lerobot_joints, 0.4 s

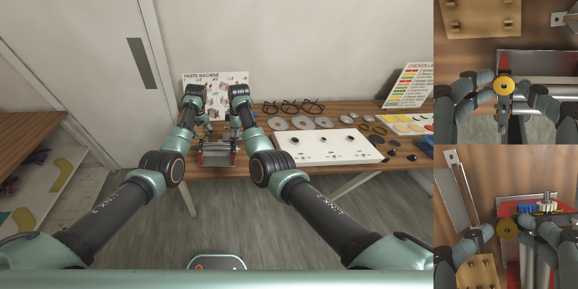R joints 57 -16 46 -9 -104 -167, 657 -83 132, 0 0 -100, -100 3 0, 28, tips 0 -23 146, 12 22 147, -12 22 146. L joints 57 -16 46 -9 -104 99, 656 79 132, 0 0 -100, -4 -100 0, 27, tips 0 23 145, 12 -22 147, -12 -22 146. Torso joints 772. Base. Head 0 49. Camera 134 0 671, 65 0 -76, 0 -100 0
{"right_j1.pos": 57.3, "right_j2.pos": -16.0, "right_j3.pos": 45.9, "right_j4.pos": -9.0, "right_j5.pos": -103.7, "right_j6.pos": -166.7, "right_grip.pos": 22, "right_thumb_x.pos": 0.0, "right_thumb_y.pos": -22.8, "right_thumb_z.pos": 145.6, "right_index_x.pos": 11.5, "right_index_y.pos": 22.2, "right_index_z.pos": 146.9, "right_middle_x.pos": -11.5, "right_middle_y.pos": 21.8, "right_middle_z.pos": 146.2, "left_j1.pos": 57.3, "left_j2.pos": -16.3, "left_j3.pos": 45.8, "left_j4.pos": -9.0, "left_j5.pos": -103.7, "left_j6.pos": 99.5, "left_grip.pos": 22, "left_thumb_x.pos": 0.0, "left_thumb_y.pos": 22.7, "left_thumb_z.pos": 145.0, "left_index_x.pos": 11.5, "left_index_y.pos": -21.7, "left_index_z.pos": 146.8, "left_middle_x.pos": -11.5, "left_middle_y.pos": -21.8, "left_middle_z.pos": 146.3, "t1.pos": 772.5, "forward.pos": 0.0, "left.pos": 0.0, "turn_left.pos": 0.0, "pan.pos": 0.1, "tilt.pos": 49.0}

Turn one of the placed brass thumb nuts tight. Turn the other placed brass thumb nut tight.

{"right_j1.pos": 57.4, "right_j2.pos": -16.0, "right_j3.pos": 45.7, "right_j4.pos": -9.0, "right_j5.pos": -103.6, "right_j6.pos": -169.0, "right_grip.pos": 22, "right_thumb_x.pos": 0.0, "right_thumb_y.pos": -22.5, "right_thumb_z.pos": 145.6, "right_index_x.pos": 11.5, "right_index_y.pos": 22.3, "right_index_z.pos": 146.8, "right_middle_x.pos": -11.5, "right_middle_y.pos": 21.9, "right_middle_z.pos": 146.1, "left_j1.pos": 57.9, "left_j2.pos": -16.2, "left_j3.pos": 44.7, "left_j4.pos": -8.8, "left_j5.pos": -103.3, "left_j6.pos": 152.5, "left_grip.pos": 21, "left_thumb_x.pos": 0.0, "left_thumb_y.pos": 22.8, "left_thumb_z.pos": 145.0, "left_index_x.pos": 11.5, "left_index_y.pos": -21.5, "left_index_z.pos": 146.0, "left_middle_x.pos": -11.5, "left_middle_y.pos": -22.1, "left_middle_z.pos": 146.1, "t1.pos": 772.5, "forward.pos": 0.0, "left.pos": 0.0, "turn_left.pos": 0.0, "pan.pos": 0.1, "tilt.pos": 49.0}
